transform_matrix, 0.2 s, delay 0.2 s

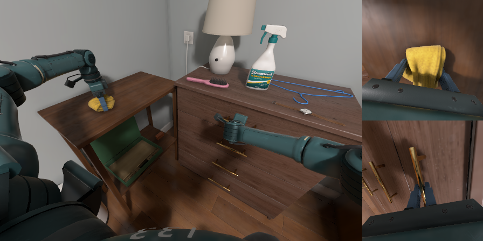R 678 37 740, 87 -7 -49, 49 -4 87, 12. L 428 639 813, 0 -1 -100, 44 90 0, 74. Base. Head 29 39. Camera 104 41 1175, 68 37 -63, 48 -88 0
right matrix: 0.079 0.492 0.867 0.678 0.997 -0.035 -0.071 0.037 -0.004 0.870 -0.493 0.740; gripper: 0.012
left matrix: -0.899 0.439 0.004 0.428 0.439 0.899 -0.007 0.639 -0.006 -0.004 -1.000 0.813; gripper: 0.074
base: 0.000 0.000 0.000
head: 0.498 0.680

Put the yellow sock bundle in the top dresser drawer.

right matrix: 0.076 0.496 0.865 0.676 0.997 -0.033 -0.069 0.037 -0.006 0.867 -0.497 0.737; gripper: 0.000
left matrix: -0.899 0.439 0.003 0.428 0.439 0.899 -0.006 0.639 -0.005 -0.004 -1.000 0.813; gripper: 0.060
